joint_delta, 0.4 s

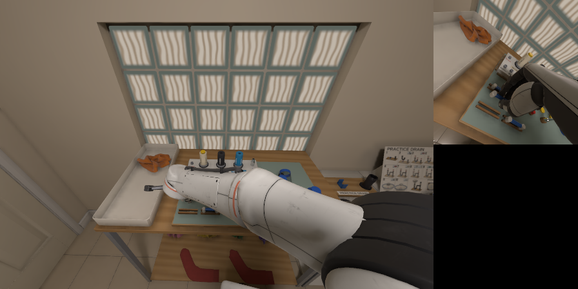R joints -54 1 123 -55 43 65, 420 375 99, -1 0 -100, 99 17 -1, 5, tips 21 54 176, 34 80 178, 10 80 177, -14 59 80, -31 59 73. Torso joints 494. Base. Camera 26 174 697, 80 15 -58, 19 -98 0

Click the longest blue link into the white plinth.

R613548395619492292495t505537483i496482492m498483491r500501499l501500500 B500500500
